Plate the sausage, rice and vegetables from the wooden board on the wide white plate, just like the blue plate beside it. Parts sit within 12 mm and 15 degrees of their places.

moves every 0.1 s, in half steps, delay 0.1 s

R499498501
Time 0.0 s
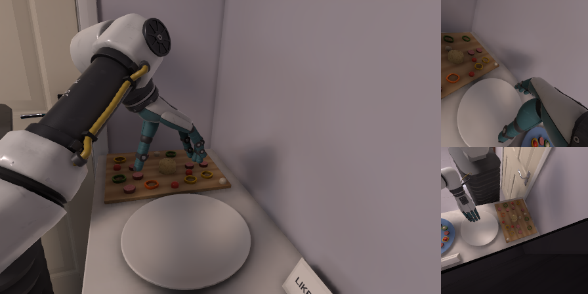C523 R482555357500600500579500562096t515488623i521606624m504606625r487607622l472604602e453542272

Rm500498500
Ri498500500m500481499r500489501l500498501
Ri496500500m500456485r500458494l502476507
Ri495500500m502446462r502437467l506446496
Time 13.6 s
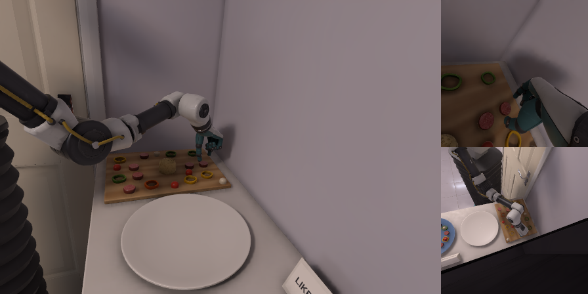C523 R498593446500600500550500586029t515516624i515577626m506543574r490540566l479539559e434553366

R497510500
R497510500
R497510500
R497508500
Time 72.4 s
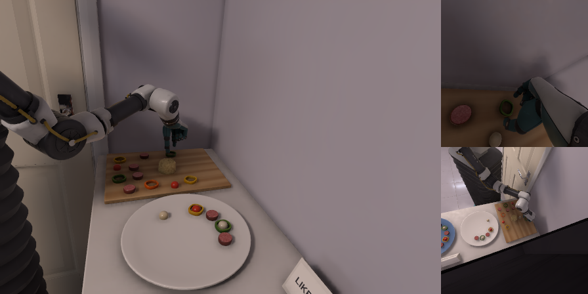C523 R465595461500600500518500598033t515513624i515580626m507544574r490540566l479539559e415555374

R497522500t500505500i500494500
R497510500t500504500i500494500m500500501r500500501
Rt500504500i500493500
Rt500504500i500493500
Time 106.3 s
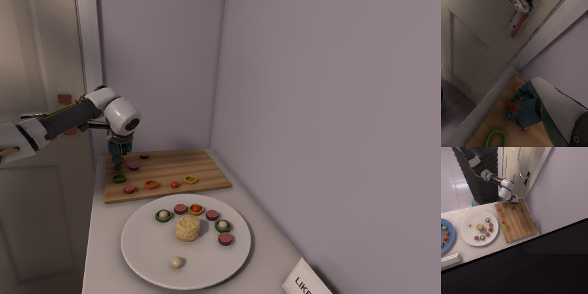C523 R427598425500600500450500587008t515530624i516563625m507544572r491540564l479539557e387558349

R530436449500526500500m500500497r500500497l500500498
R545448425500532500500m500500497l500501498
R556472407500536500500t501505499i501494498m500500497r499501498
R562486402500536500500
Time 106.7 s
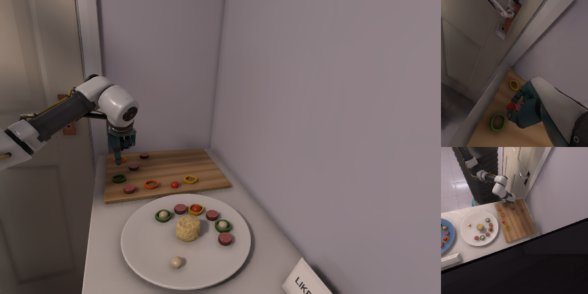C523 R434588414500600500466500594007t515531624i515563626m507544568r491540561l479540554e389561342

R562494402500536500500
R564498400500536500500
R562498402500536500500
R562496402500536500500
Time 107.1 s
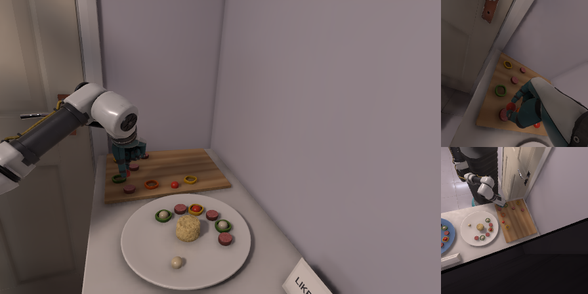C523 R446588395500600500489500599008t515530624i515563625m507544567r490541560l478540554e397565321

R562496402500536500500
R562498402500538500500
R562498402500536500500
R562498402500536500500
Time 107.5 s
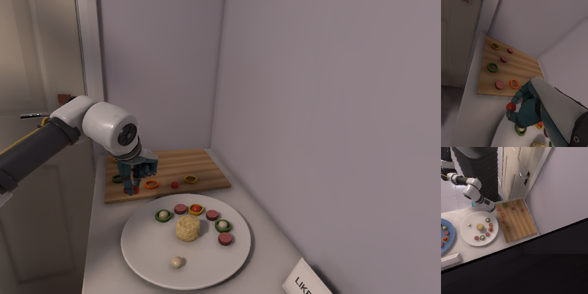C523 R459588376500600500514500599008t515530624i515563625m507544567r490541560l478540554e407560296

R562504402500536500500
R562516404500536500500
R550532421500532500500
R534548445499526499500
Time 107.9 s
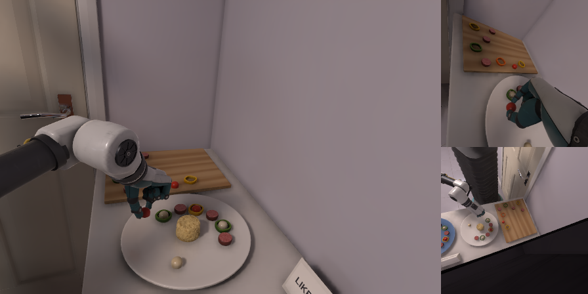C523 R471590357500600500536500593008t515530624i515563625m507544567r490541560l478540554e415546272

R517552474499518499500
R506544492
R500530500
R499518501500500500500
